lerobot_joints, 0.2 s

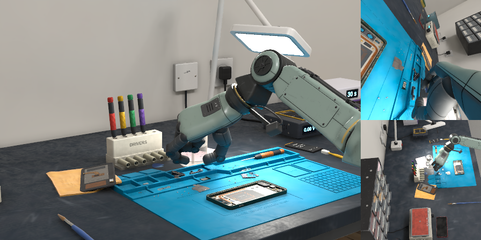R joints -42 28 82 27 -70 -77, 543 535 23, 47 20 -86, -34 94 4, 14, tips 22 33 129, 23 79 131, 8 52 90, -13 48 80. Torso joints 567. Camera -647 366 400, 96 16 -23, 17 -99 0
{"j1.pos": -42.5, "j2.pos": 28.4, "j3.pos": 82.2, "j4.pos": 26.6, "j5.pos": -69.8, "j6.pos": -77.2, "grip.pos": 12, "thumb_x.pos": 22.3, "thumb_y.pos": 33.1, "thumb_z.pos": 128.8, "index_x.pos": 23.2, "index_y.pos": 79.4, "index_z.pos": 130.8, "middle_x.pos": 7.9, "middle_y.pos": 52.4, "middle_z.pos": 89.8, "ring_x.pos": -13.2, "ring_y.pos": 48.1, "ring_z.pos": 79.7, "t1.pos": 566.7}

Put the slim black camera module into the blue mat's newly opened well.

{"j1.pos": -42.3, "j2.pos": 28.5, "j3.pos": 81.8, "j4.pos": 26.9, "j5.pos": -70.0, "j6.pos": -78.7, "grip.pos": 12, "thumb_x.pos": 22.2, "thumb_y.pos": 32.6, "thumb_z.pos": 129.2, "index_x.pos": 23.1, "index_y.pos": 79.5, "index_z.pos": 130.9, "middle_x.pos": 7.9, "middle_y.pos": 52.4, "middle_z.pos": 89.9, "ring_x.pos": -13.2, "ring_y.pos": 49.0, "ring_z.pos": 79.4, "t1.pos": 566.8}
